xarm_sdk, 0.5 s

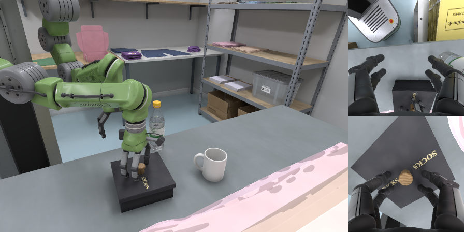R 566 42 77, -2 -1 -100, 29 -96 1, 64, tips 19 -39 146, 18 41 146, -18 35 147, -18 -37 146. L 381 150 105, 0 0 -100, 60 80 0, 94, tips 18 55 146, 18 -55 147, -18 -55 147, -18 55 147. Base. Camera 926 -363 538, -44 78 -45, 86 51 3
right.set_servo_cartesian([565.5, 41.9, 76.6, 179.6, 1.1, 16.7])
right.set_gripper_position(430)
right.move_thumb(18.8, -38.8, 146.4)
right.move_index(18.4, 41.0, 146.3)
right.move_middle(-18.4, 35.2, 146.7)
right.move_ring(-18.4, -36.8, 146.2)
left.set_servo_cartesian([380.8, 149.8, 105.5, -179.9, 0.2, 143.4])
left.set_gripper_position(632)
left.move_thumb(18.3, 55.0, 146.4)
left.move_index(18.4, -54.8, 146.6)
left.move_middle(-18.4, -54.8, 146.6)
left.move_ring(-18.4, 54.7, 146.6)
base.move(0.0, 0.0, 0.0)

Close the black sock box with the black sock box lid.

right.set_servo_cartesian([564.8, 41.8, 79.1, 179.5, 1.2, 16.7])
right.set_gripper_position(240)
right.move_thumb(18.8, -33.8, 146.4)
right.move_index(18.4, 34.5, 146.3)
right.move_middle(-18.4, 34.5, 146.0)
right.move_ring(-18.4, -34.0, 146.1)
left.set_gripper_position(635)
left.move_thumb(18.3, 55.5, 146.2)
left.move_index(18.4, -55.1, 146.5)
left.move_middle(-18.4, -55.1, 146.6)
left.move_ring(-18.4, 55.1, 146.5)
base.move(-0.1, 0.2, 0.0)
